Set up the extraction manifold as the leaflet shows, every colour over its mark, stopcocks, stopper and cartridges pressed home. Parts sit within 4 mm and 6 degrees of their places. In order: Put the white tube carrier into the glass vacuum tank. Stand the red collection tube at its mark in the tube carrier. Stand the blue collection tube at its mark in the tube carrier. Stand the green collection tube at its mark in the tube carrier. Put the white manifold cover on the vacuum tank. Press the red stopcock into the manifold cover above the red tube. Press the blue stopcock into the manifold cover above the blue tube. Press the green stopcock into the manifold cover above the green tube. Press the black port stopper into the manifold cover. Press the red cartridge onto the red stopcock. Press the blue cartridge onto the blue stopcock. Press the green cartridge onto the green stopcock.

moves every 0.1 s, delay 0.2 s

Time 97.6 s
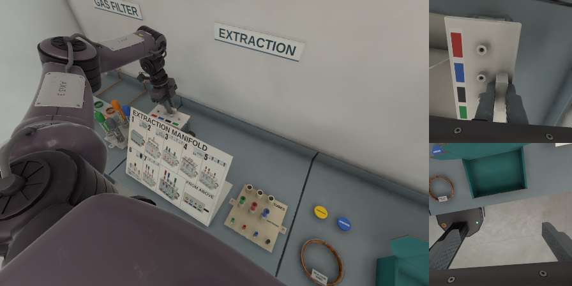C552 R641565220500600500580500441110e581492171 L454641404515599493545499589013e429551339 E536552

L501500498
L501502498
L500504498
L500504498
L500504498
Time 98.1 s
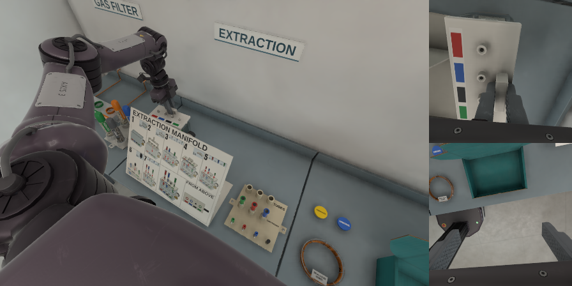C552 R641565220500600500580500441110e581492171 L455642404515599493545499589013e429552339 E536552

L500504498
L500504498
L500504498
L500504498
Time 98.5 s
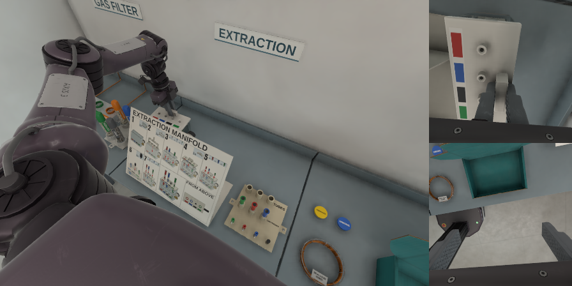C552 R641565220500600500580500441110e582492171 L455645404515599493545499589013e429553339 E536552

L500504498
L501503499
L501503499
L500503498
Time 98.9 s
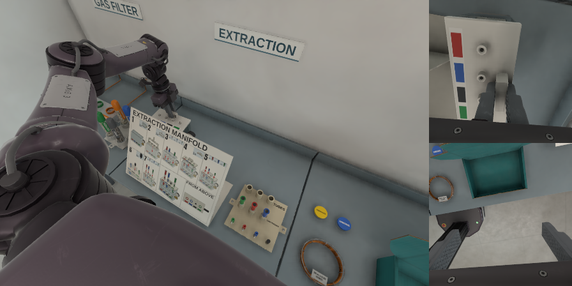C552 R641565220500600500580500441110e582492171 L455647404515599493545499589013e430554339 E536552

L500502497
L500500498
hold
L500499498
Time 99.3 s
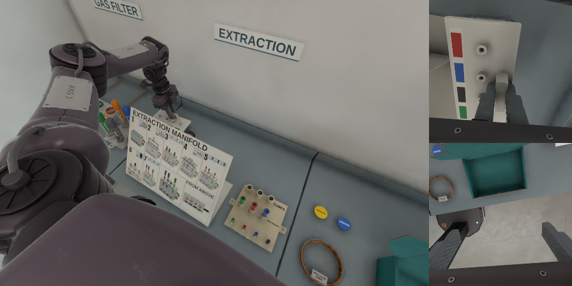C552 R641565220500600500580500441110e582492171 L455649404515599493545499589013e431555339 E536552

hold
L500499498500500500511
hold
L501499498
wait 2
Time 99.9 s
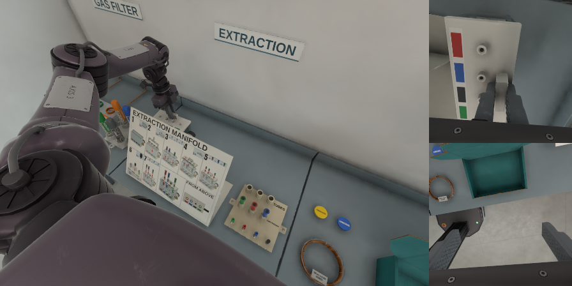C552 R641565220500600500580500441110e582492171 L455649404515599493545500589013e431555340 E536552

hold
hold
L499498499
L499495499
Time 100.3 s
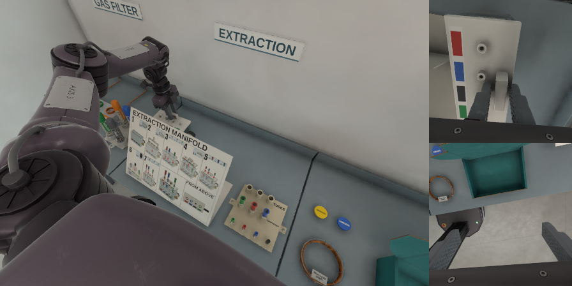C552 R641565220500600500580500441110e581492171 L455649404515599493545500589024e431555340 E536552

L500487498
L500476498
L505468494
L514463489500499501500e491482497
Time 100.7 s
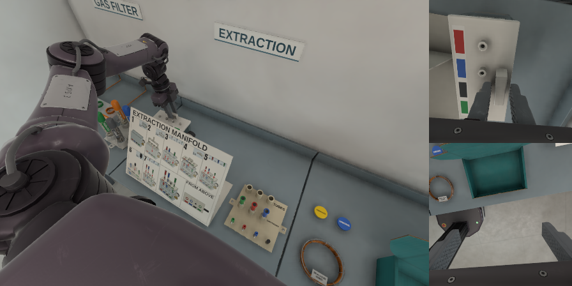C552 R641565220500600500580500441110e581492171 L455643404515599493545499589024e429552339 E536552

L527465482e492479496
L540472474500499501500e493485496
L547480469501499502500e498489498
L551487467501498502500e505489501
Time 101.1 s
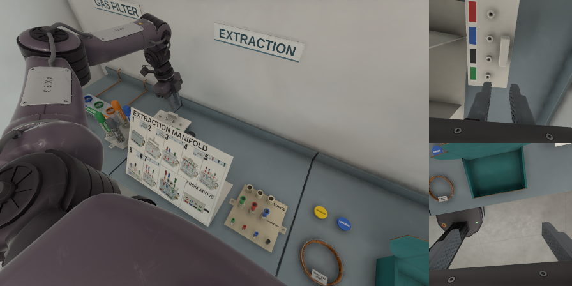C552 R641566220500600500580500441110e582492171 L466629397514599494544499590024e424545337 E536552

L553491466500498501500
L552494465500498501500
L551497465500498501500e520491507
L550498463500498501500e526489508
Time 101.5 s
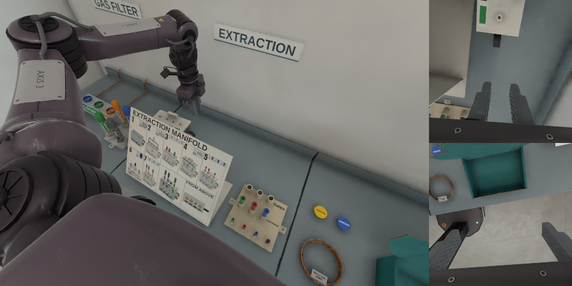C552 R641565220500600500580500441110e581492172 L489625383511599496541499591024e427542338 E536552

L548498461501498502500e527492508
L546500459501497502500e529496508
L544501456500497501500e530497507
L540504453500497501500e534493505
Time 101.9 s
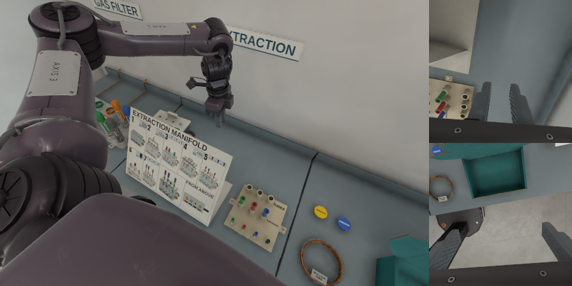C552 R641565220500600500580500441110e581492172 L511624366508600498538499592024e438538341 E536552

L534506450500498501500e534491503
L527508446500498502500e532498503
L519511443501497502500e529505503
L510514442501497501500e524507502
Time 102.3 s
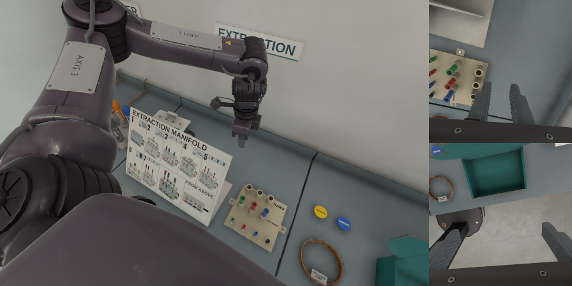C552 R641565220500600500580500441110e581492172 L527627343505600498535500594024e452535343 E536552

L501518441500498501500e523510501
L494522442500498501500e524512500
L491528446500498501500
L491534450500498501500
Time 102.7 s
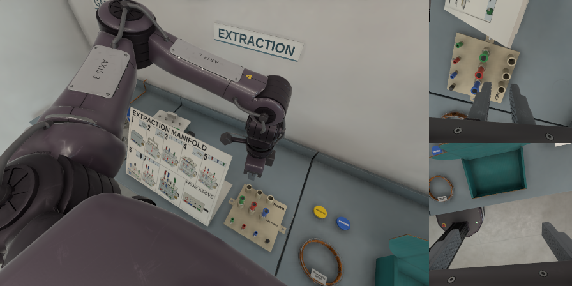C552 R640566220500600500580500441110e581492172 L528636317503600500531499595024e463539343 E536552

L492541457500498501500
L494547466500498501500
L495548476500499501500
L496544487
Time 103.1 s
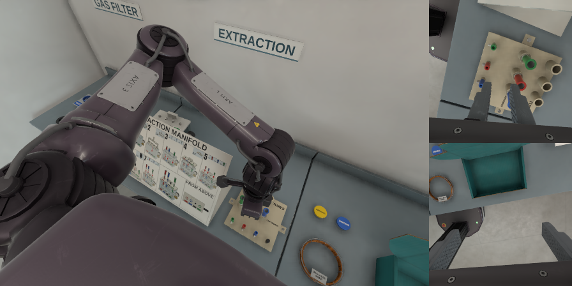C552 R641566220500600500580500441110e581492172 L525654298501600500528499596024e475552342 E536552

L497535495
L498526499
L499517500
L499509500500499500500
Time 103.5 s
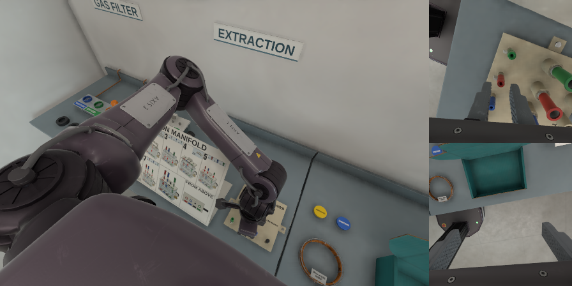C552 R640565220500600500580500441110e581492172 L525670294500600500528500596024e479563340 E536552

L499504500
hold
hold
hold
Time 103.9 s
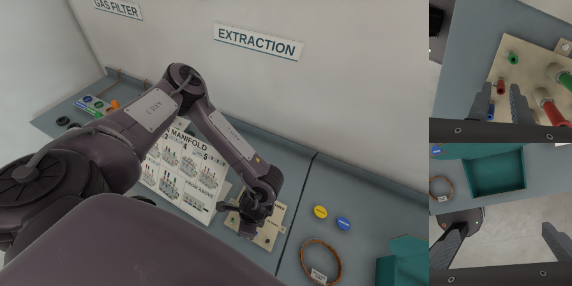C552 R640566220500600500580500441110e581492172 L525673294500600500527500596024e480565339 E536552

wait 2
L498500501
hold
L498500501
hold
